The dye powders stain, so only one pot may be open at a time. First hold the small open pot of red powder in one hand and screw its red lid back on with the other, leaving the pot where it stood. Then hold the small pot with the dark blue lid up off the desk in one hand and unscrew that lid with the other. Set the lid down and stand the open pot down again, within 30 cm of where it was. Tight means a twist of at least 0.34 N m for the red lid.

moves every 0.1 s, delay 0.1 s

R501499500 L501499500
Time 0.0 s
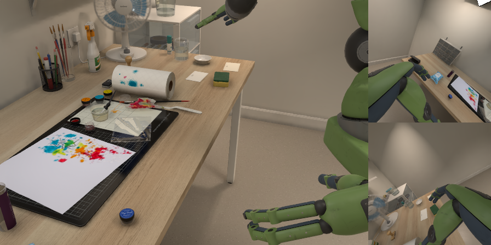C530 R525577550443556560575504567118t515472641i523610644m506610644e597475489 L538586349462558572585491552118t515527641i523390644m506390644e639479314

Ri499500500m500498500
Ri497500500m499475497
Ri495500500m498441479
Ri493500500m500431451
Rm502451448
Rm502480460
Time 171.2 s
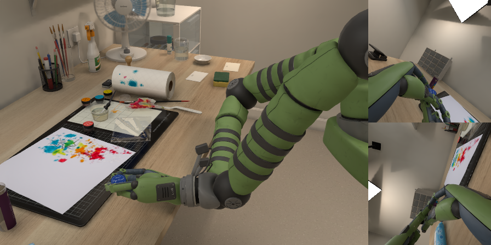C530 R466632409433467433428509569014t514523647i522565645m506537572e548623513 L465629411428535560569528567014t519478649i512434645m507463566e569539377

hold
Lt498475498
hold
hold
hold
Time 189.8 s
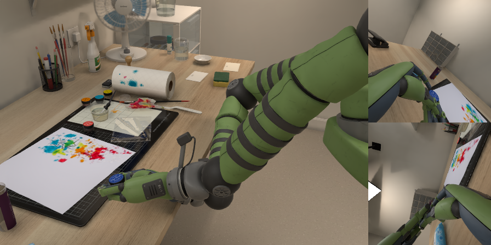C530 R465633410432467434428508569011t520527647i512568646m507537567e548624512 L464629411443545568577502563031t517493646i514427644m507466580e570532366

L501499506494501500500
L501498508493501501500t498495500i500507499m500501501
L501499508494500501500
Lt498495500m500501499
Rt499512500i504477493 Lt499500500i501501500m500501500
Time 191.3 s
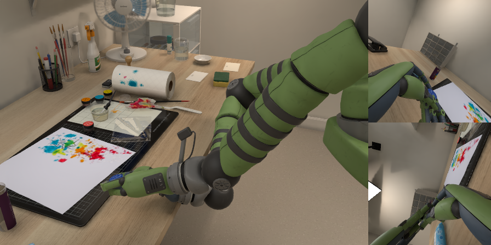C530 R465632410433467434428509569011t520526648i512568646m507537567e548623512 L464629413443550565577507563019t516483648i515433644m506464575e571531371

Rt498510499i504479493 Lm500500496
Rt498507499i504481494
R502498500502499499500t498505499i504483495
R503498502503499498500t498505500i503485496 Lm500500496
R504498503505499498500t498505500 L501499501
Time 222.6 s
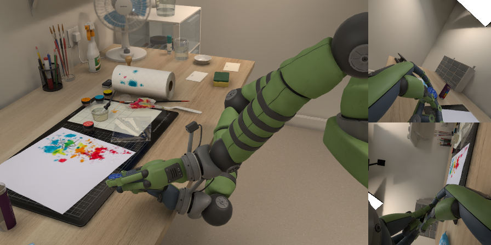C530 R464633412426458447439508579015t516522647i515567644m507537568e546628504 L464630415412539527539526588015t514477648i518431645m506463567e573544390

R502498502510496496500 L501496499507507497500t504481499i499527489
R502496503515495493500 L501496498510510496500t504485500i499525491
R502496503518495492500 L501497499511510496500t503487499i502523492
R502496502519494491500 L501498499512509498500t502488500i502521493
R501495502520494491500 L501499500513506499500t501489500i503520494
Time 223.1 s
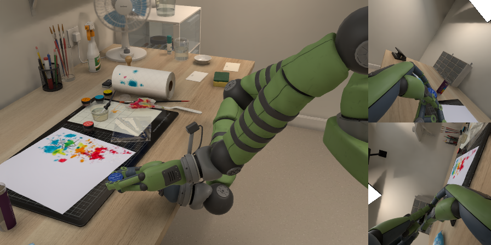C530 R464633413427470439436501577015t516522647i516567644m507537568e545622511 L464630415416539539547517587016t517478648i514431645m506463567e572540385

R502495502519494491500 L502499500513504501500i502519494
R502495501518495492500 L502499501512501501500t500492500i502514496
R502497499513496494500 Lt500497500i500505499
L501499502504500501500t499500500i500499500
R502499498503499499500 Lt500501500i500499500
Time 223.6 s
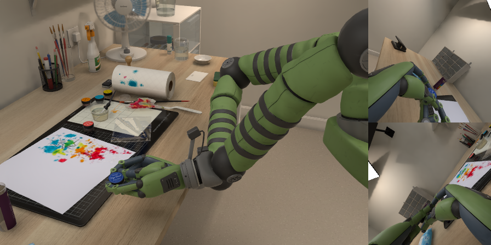C530 R465633414429495430430490571015t515522647i516567644m507537568e542607519 L464629415418531548551502586018t517480648i514430645m506463567e570540379

Lt500502500i500499500
Lt500503500
Lt499508499i500497499m500501502
Rt499512501 Lt498512499i501496499m500502506
Lt497509498i501496498m500501505
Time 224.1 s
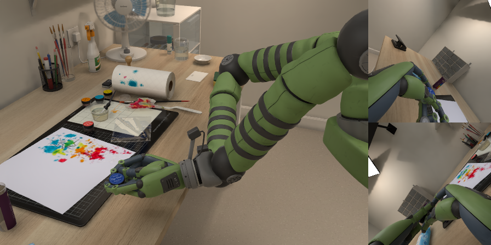C530 R465633413430498429430489570015t515522647i516567644m507537568e542606519 L464629415418530549552502586022t518482648i514427645m507464567e570540379

Lt498505499i501499499m500501509
L501499498i500501499m500501507
Ri500486495 L501499496500502505500i500502500m500500505
L501500494499503510500t499500500m500500503
L502501495499503510500m500500503
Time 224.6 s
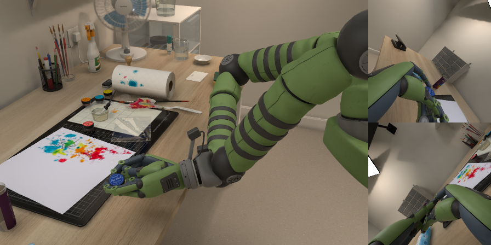C530 R465633413430498429429489570015t515521647i516566644m507537568e542606519 L464629415418530549552502586033t516493646i515424643m506466576e570540378

Rt500514500 L502500497
Li500501500
Lm500500502
hold
hold
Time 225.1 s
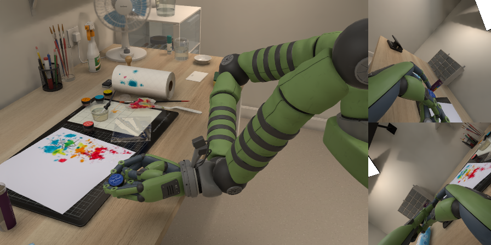C530 R465633413430498429429489570015t515521648i515566644m507537568e542606519 L464629414417523551554507584032t516493646i515425643m506465578e569543378

Lm500501502
Lt499500500
L501499499501501500500
L500500497505503499500
L500501495510506499500e497499486
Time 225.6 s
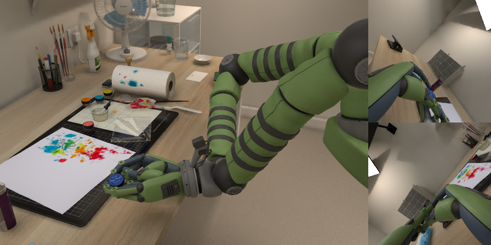C530 R465633413430498429429489570015t515521648i515566644m507537568e542606519 L464629414417522552554507584032t516493646i515426643m506466580e569543378

L500501494513508498500
L501501495515508498500
L501501496515508497500
L501501497514508498500
hold
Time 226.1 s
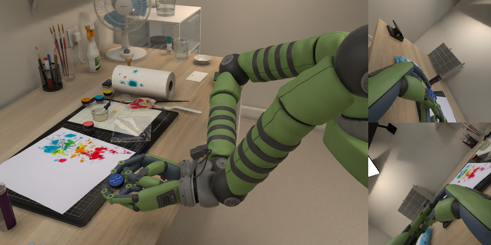C530 R465633413430498429429489570015t515521648i515566644m507537568e542606519 L464630413424514563563490577032t516493646i515426643m506466580e567544371

L502500498
L502499500501501500500m501501502
hold
hold
Lt499497500i500503500
L501500500t499495500i500504500
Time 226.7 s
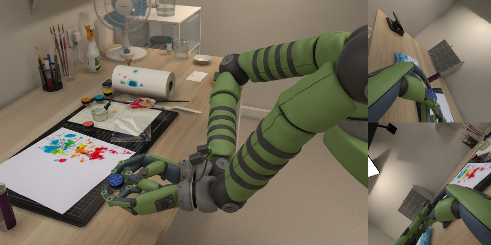C530 R465633413430498429429489570015t515521648i515566644m507537568e542606520 L464630413427511567565485574032t516493646i515426643m507466580e566544367

Li500504500
Lt498495500i500504500m500501501
Lt498495500i500504500
Lt498495500i500504500
Lt499495500i500499500
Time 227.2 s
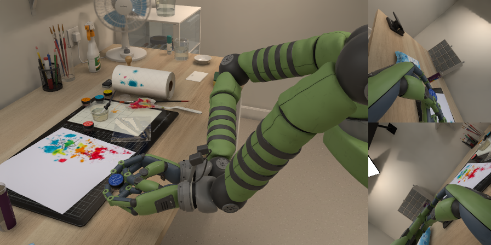C530 R465633413430498429429489570015t515521648i515566644m507537568e542606519 L464630413427511567565485574025t516489646i515431643m506465579e566544367

Lt499495500
Lt498495500
Lt498499500i500501500
Lt499494501i501507499m500501500
Lm500501498
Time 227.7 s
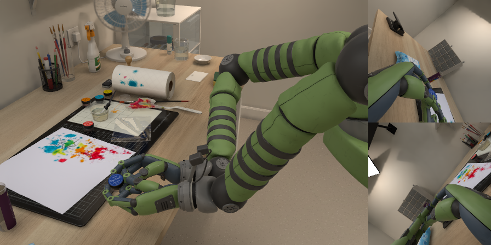C530 R465633413430498429429489570015t515521648i515566644m507537568e542606519 L464630413427511567565485574023t516486647i515430644m506465580e566544367

Lm500501497
Lt498493500i500507498m500500496
Li500508498m501500496
Lt499492500i501509498m501500496
Lt500494500i501507498m501500496
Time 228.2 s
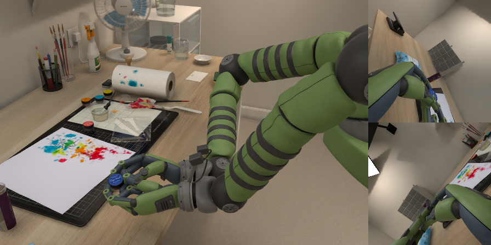C530 R465633413430498429429489570015t515521648i515566644m507537568e542606519 L464630413427511567565485574020t516483647i515432643m506464577e566544367

Lm500500496
Lt499494500m500500496
Lm500500496
hold
Rt500512500i502487497 Lm500500496
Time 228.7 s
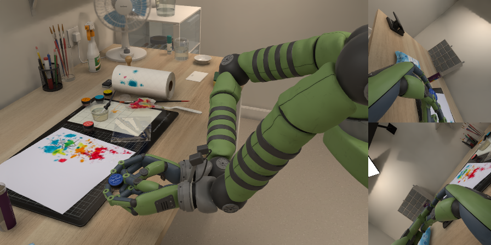C530 R465633413430498429430489570015t515521648i515566644m507537568e542606519 L464630413426511567565485574020t516483647i515432643m506464573e566544367

Rt500506500i501494499m500500499
Rt499500500i499500500m500500499
Rt499499500i499501500m500500499 Lm501499496
Rt500498500i500501499m500500499
Rt500498500i501501499m501500500
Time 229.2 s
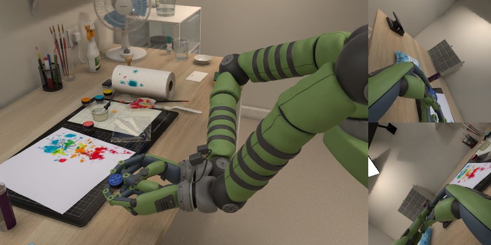C530 R465633413430498429429489570017t516520647i514568644m506536568e542606519 L464630413426511567565485574020t516483647i515432643m507463570e566544367

Rt499496500i500503500
Rt499491499i500506500m500498504
Rt498489499i500504500m500499505 Li500508498m500501497
Rt498488498i500501500m500498509 Lt500491501i501510498
Rt498488498 Lt500489501i501511497
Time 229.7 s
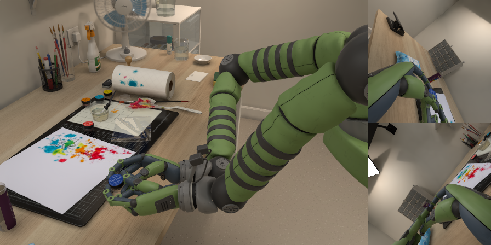C530 R465633414430498429430489570024t516515647i515574644m506535571e542606520 L464630412426511567565485574020t516483647i515432643m507463568e566544367

R501499497498499501500t498489497m500500505 L500498501498504501500t500488501i501513497
R501500497495499501500t498491498 L500499500495508503500t500487501i501515496
R500501496492499502500t499494498m500500503 L499499498492512505500t500485500i501517495
R501501496491499502500m500500503 L499499498491514506500
R500502496491499502500 L499498498491515507500
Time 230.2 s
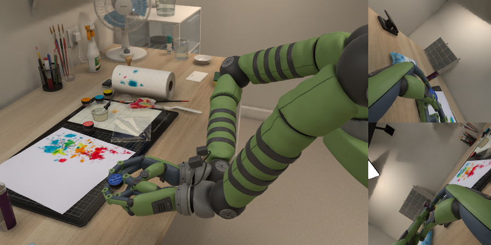C530 R464633413430493429429492570032t514507646i515572644m506535576e542608519 L464630413432513572572492569018t517481647i515433644m507463567e565544365

R500501497491499502500t500496499 L500498498491516507500t499489500i501514496
R500502497491499502500t500497499m501500502 L500498497490516506500t500487500i502515495
R500502498491499503500 L500498497490515506500t499491501i501511497
R501501498492499502500t500499499 L499498498492512505500
R501500499m500499502
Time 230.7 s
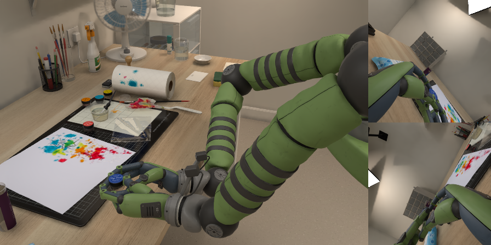C530 R464634412432482429428499570033t515506646i515572644m507535578e544613517 L464630412448519583585507551019t516482647i515433644m507463567e565546361

Rt499502500 L501499499t499495500i500507498
Rt499502500
Lt499492500i501509498
Lt499494500i501506498
hold
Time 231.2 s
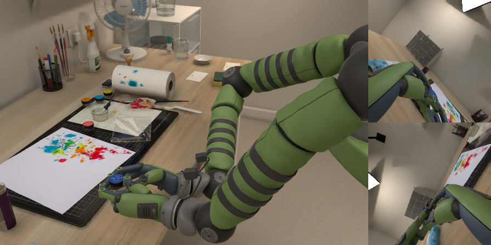C530 R464634412432479430428501569031t516508646i515572644m506535578e544615516 L464630412451520585587510547019t516483647i515433644m507463567e564547360

hold
hold
hold
hold
hold
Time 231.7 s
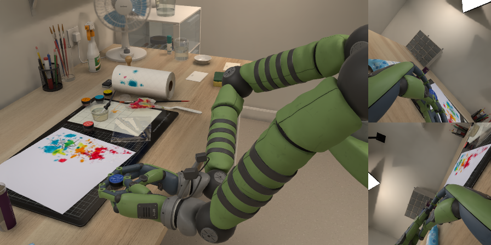C530 R464634412432479430428501569031t516508646i515572644m506535578e544615516 L464630412451520585587510548020t516483647i515432643m507463567e564547360

R501499499499500499500
R500500499497500498500t499503500i500497500m500498503
Rt499505500i500495500
R501499500498499499500i500495500
Rt499505500i500495500
R501498500t499505500i500495500
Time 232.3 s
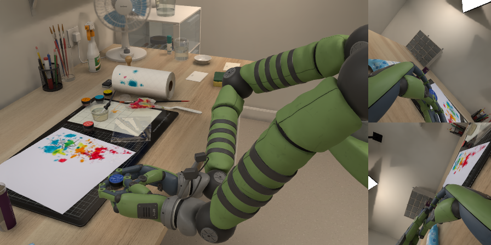C530 R464634412432479430428504569025t516511646i515568644m506535579e545615516 L464630412451520585587510548020t516483647i515432643m507463567e564547360

Rt499505500i500495500
Rt499501500i501498499
Rt499506501i501493498m500499500
Rt499513501i501487495m500499496
Rt499519501i501483494m500500496
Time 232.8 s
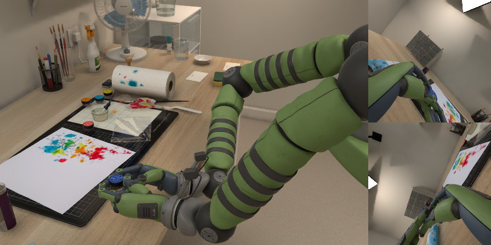C530 R464634412432479430427504569021t516513647i515565644m506535580e545615516 L464630412451520585587510548020t516483647i515432643m507463567e564547360

Rm501500496
Ri502483495m501500496
hold
Rm500500496
Rm500500496
